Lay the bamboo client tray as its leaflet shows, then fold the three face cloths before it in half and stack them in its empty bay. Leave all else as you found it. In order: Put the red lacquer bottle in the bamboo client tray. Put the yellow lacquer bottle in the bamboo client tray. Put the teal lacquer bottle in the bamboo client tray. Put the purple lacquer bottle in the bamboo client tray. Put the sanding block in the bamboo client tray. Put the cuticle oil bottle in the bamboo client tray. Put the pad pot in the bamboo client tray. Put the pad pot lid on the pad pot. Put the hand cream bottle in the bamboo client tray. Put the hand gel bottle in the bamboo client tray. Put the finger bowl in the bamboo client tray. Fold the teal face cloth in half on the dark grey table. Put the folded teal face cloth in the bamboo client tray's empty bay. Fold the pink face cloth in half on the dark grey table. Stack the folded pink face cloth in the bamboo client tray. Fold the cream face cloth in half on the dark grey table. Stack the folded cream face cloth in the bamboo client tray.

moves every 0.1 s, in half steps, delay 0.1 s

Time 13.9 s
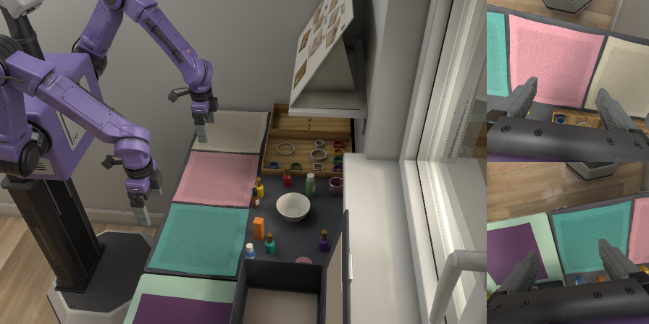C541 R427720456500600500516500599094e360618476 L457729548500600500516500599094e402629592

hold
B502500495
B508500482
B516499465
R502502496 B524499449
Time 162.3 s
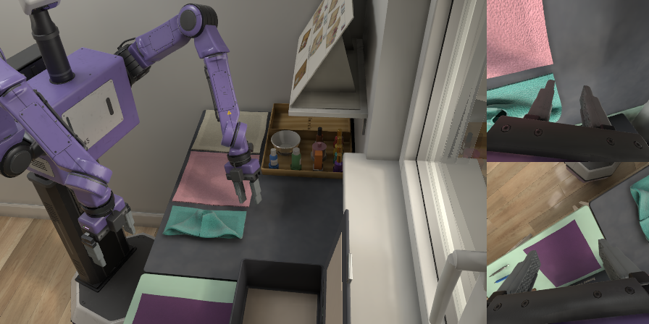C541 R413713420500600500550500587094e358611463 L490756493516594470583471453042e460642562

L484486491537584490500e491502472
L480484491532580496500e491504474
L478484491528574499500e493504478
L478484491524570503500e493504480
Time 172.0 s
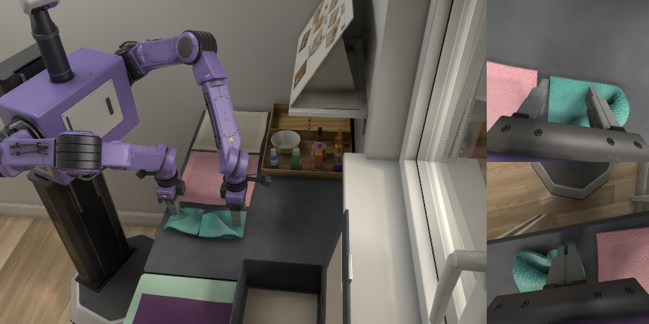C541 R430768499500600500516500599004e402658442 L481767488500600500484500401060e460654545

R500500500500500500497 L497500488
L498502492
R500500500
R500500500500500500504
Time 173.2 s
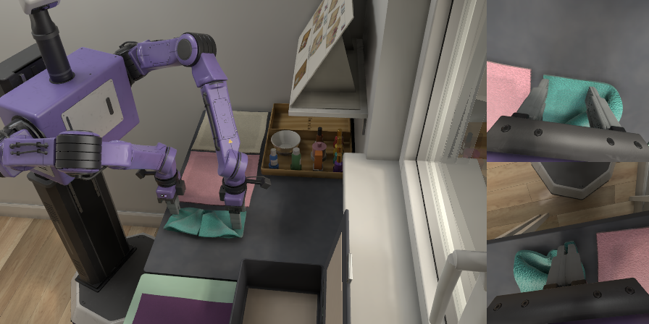C541 R430768498500600500516500599004e402658442 L480767486500600500484500401060e459654544

L500510500
hold
R500502500
L500502500
hold
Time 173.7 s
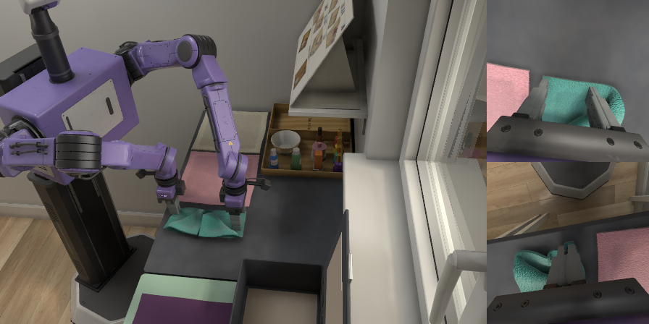C541 R430768498500600500516500599004e402658442 L480768486500600500484500401060e459655543

hold
L500502500500500500497
hold
L500502500500500500497
hold
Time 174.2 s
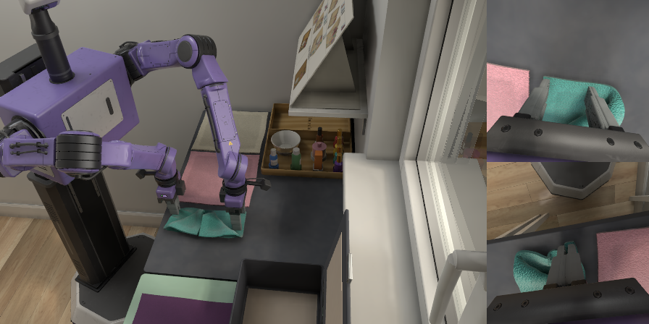C541 R430768498500600500516500599004e402658442 L480768486500600500484500401055e459656543

L500502500500500500497
hold
L500502500500500500497
hold
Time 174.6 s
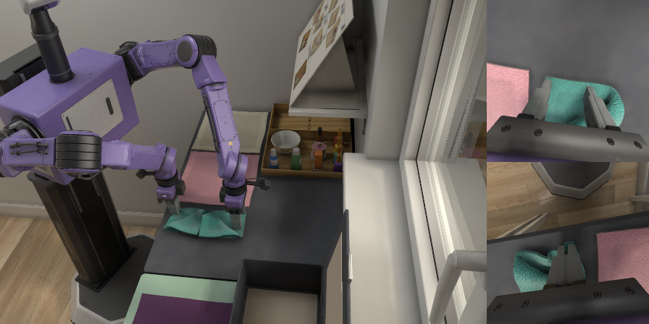C541 R430768498500600500516500599004e402658442 L480768486500600500484500401049e459655543

L500502500500500500497
hold
L500502500500500500497
hold
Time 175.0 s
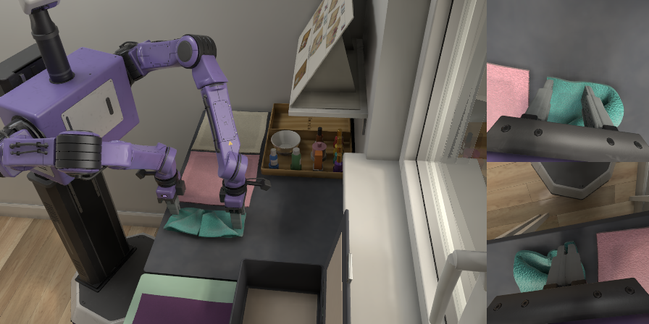C541 R430768498500600500516500599004e402658442 L480768486500600500484500401044e459655543

L500502500500500500497
hold
L500502500500500500497
hold
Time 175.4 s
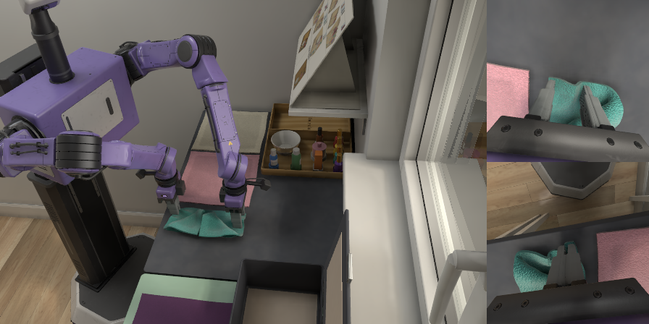C541 R430768498500600500516500599004e402658442 L480768486500600500484500401039e459655543

L500502502502500500497
hold
L500502500500500500497
hold
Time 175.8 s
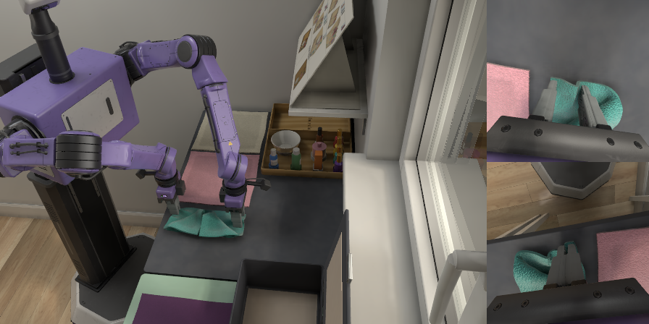C541 R430768498500600500516500599004e402658442 L480768486500600500484500401033e459655543

L500502500500500500497
hold
L500502500500500500497
hold
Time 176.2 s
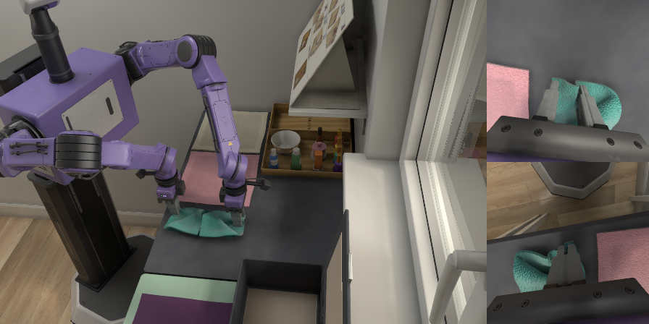C541 R430768498500600500516500599004e402658442 L480768486500600500484500401028e459655543

L500502502500500502497
hold
L500502500500500500497
hold
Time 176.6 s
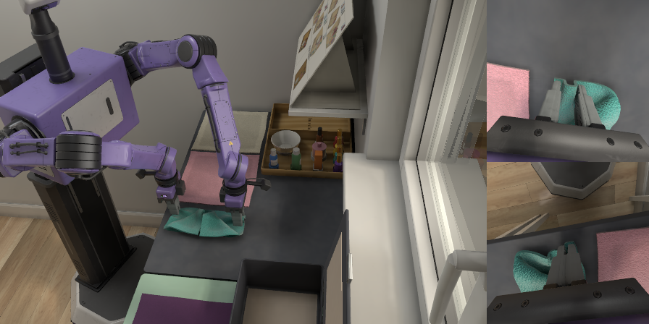C541 R430768498500600500516500599004e402658442 L480768486500600500484500401022e459656543

L500502500500500500497
hold
L500502500500500500497
hold
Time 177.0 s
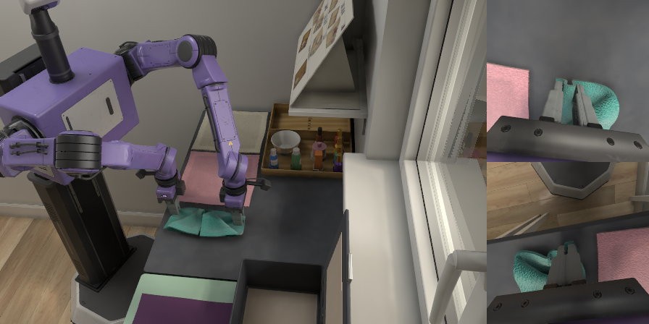C541 R430768498500600500516500599004e402658442 L480768486500600500484500401017e459656543

L502502500502500500497
hold
hold
hold
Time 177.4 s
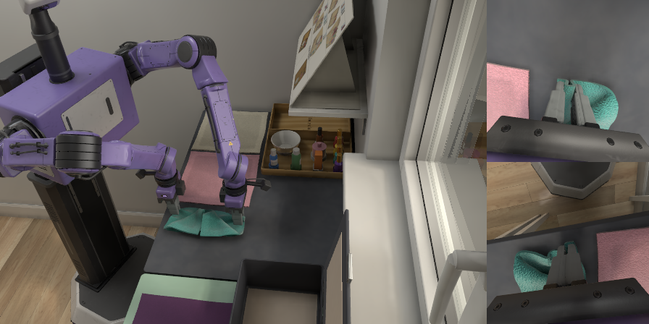C541 R430768498500600500516500599004e402658442 L480768486500600500483500401015e459656543

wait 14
R500496500 L500498502500500500495
R500492500 L500494502
R500484498 L502488500500500500496
R500472498 L502480500
